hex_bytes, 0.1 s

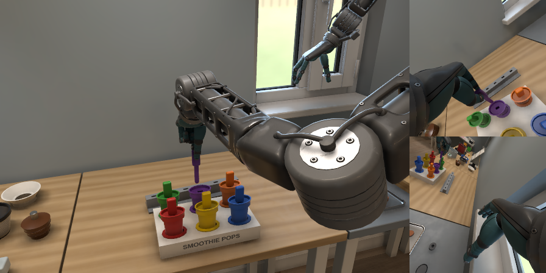R 387 275 1121, 0 100 0, -100 0 0, 96, tips 15 -12 123, 21 106 124, 4 106 125, -13 107 122. L -37 360 721, -1 100 -1, 26 0 -97, 1, tips 15 -36 124, 16 -58 126, 7 -44 65, -10 -42 57. Base. Camera 568, -1 40 92, 100 4 0

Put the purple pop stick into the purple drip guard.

80080080080080080000080080080080080080080080080080080080080883681A7FE80580DFFF800800800800800800800800800800800800800800800
